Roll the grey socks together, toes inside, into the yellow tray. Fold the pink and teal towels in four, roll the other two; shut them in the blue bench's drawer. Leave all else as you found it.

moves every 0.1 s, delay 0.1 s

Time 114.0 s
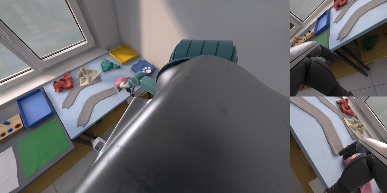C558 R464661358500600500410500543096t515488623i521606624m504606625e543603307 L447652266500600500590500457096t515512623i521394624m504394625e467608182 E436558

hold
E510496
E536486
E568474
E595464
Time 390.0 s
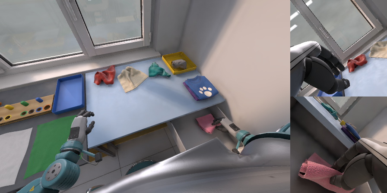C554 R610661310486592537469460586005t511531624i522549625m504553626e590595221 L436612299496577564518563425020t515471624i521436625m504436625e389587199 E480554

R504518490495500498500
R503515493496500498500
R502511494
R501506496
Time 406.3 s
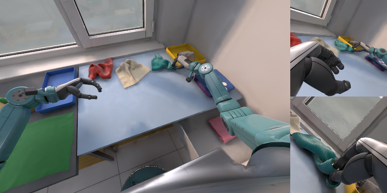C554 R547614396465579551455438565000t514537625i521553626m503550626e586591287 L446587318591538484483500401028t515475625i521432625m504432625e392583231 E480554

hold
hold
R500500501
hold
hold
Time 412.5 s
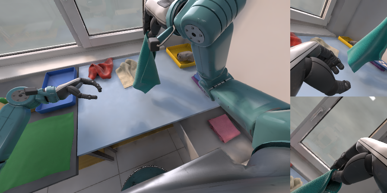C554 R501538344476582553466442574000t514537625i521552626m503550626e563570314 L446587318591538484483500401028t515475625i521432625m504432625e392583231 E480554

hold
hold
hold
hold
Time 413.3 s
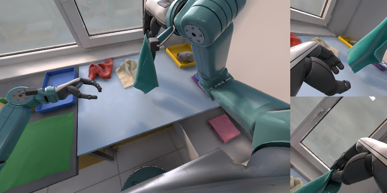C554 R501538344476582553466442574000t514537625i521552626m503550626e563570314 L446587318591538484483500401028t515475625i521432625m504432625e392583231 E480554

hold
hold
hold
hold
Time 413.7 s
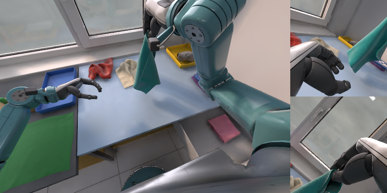C554 R501538344476582553466442574000t514537625i521552626m503550626e563570314 L446587318591538484483500401028t515475625i521432625m504432625e392583231 E480554

hold
hold
hold
hold
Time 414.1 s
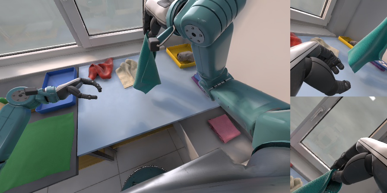C554 R501538344476582553466442574000t514537625i521552626m503550626e563570314 L446587318591538484483500401028t515475625i521432625m504432625e392583231 E480554

hold
hold
hold
hold
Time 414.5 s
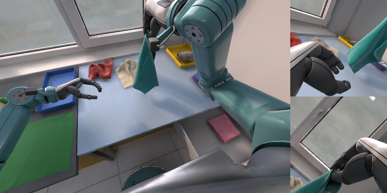C554 R501538344476582553466442574000t514537625i521552626m503550626e563570314 L446587318591538484483500401028t515475625i521432625m504432625e392583231 E480554

hold
hold
hold
hold
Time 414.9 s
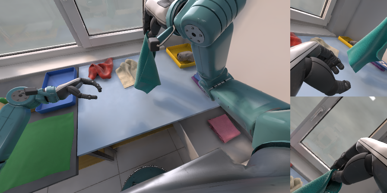C554 R501538344476582553466442574000t514537625i521552626m503550626e563570314 L446587318591538484483500401028t515475625i521432625m504432625e392583231 E480554

hold
hold
hold
hold
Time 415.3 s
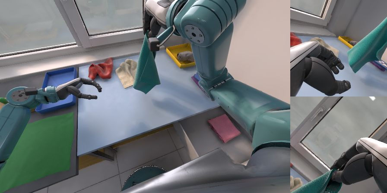C554 R501538344476582553466442574000t514537625i521552626m503550626e563570314 L446587318591538484483500401028t515475625i521432625m504432625e392583231 E480554

hold
hold
hold
hold
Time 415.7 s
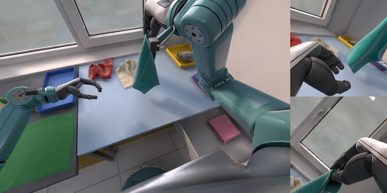C554 R501538344476582553466442574000t514537625i521552626m503550626e563570314 L446587318591538484483500401028t515475625i521432625m504432625e392583231 E480554

hold
hold
hold
hold
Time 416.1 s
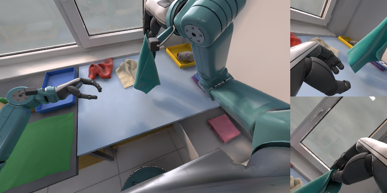C554 R501538344476582553466442574000t514537625i521552626m503550626e563570314 L446587318591538484483500401028t515475625i521432625m504432625e392583231 E480554

hold
hold
L507496503498498500500
L515491506496496500500
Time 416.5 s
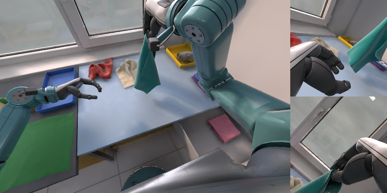C554 R501538344476582553466442574000t514537625i521552626m503550626e563570314 L446587318591538484483500401028t515475625i521432625m504432625e392583231 E480554

R500500500 L524486508495493500500
L530483510493491500500
L534480512492490500500
L534480512492489500500
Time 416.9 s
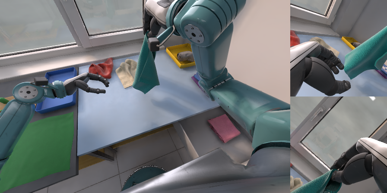C554 R501538344477582553466442574000t514537625i521552626m503550626e563570314 L457581322593537491494491401028t515475625i521432625m504432625e392582234 E480554

L534480512493489500500
L534481512493490500500
L535485511493491500500
L536490509494492499500
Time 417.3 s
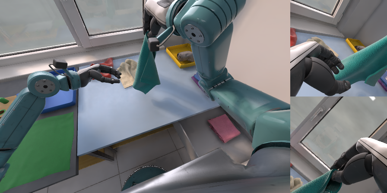C554 R501538344477582553466442574000t514537625i521552626m503550626e563570314 L472573328593537500508480402028t515475625i521432625m504432625e395579243 E480554

Rt503519494 L530498505496495499500
L522504502
L511504501
hold
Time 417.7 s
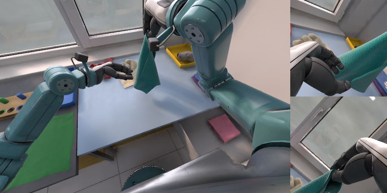C554 R501538344477582553466442574000t514537626i521552626m503550626e563570314 L483572330593536504514476404028t515475625i521432625m504432625e402580250 E480554

hold
hold
L500500500
hold
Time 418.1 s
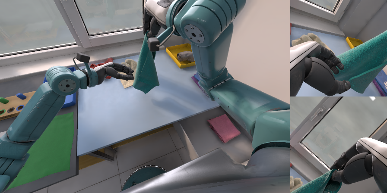C554 R501538344476582553466442574000t514537626i521553626m503550626e563570314 L483572330593536504514476404028t515475625i521432625m504432625e403580250 E480554

hold
hold
hold
hold
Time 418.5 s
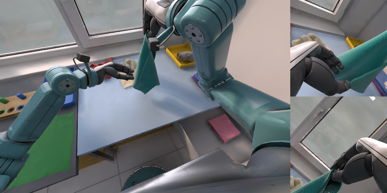C554 R501538344476582553466442574000t514537626i521553626m503550626e563570314 L483572330593536504514476404028t515475625i521432625m504432625e403580250 E480554

hold
hold
hold
hold
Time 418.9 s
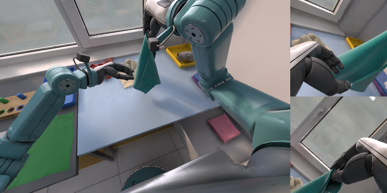C554 R501538344477582553466442574000t514537626i521553626m503550626e563570314 L483572330593536504514476404028t515475625i521432625m504432625e403580250 E480554

hold
L503501499
L507502499
L511503498
L514504497
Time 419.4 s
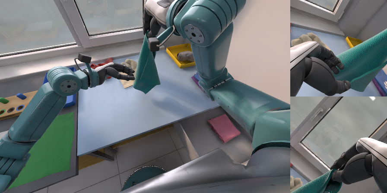C554 R501538344477582553466442574000t514537626i521553626m503550626e563570314 L485573330593536504514476404028t515475625i521432625m504432625e404580250 E480554

L515505497
L515505498
L515505499
L514505500
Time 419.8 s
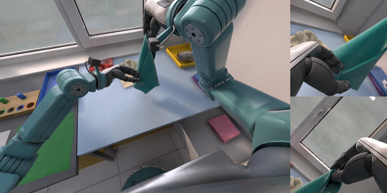C554 R501538344477582553466442574000t514537626i521553626m503550626e563570314 L491575329593536504514476404028t515475625i521432625m504432625e407583251 E480554

L512504500
L508504500
L504502500
hold
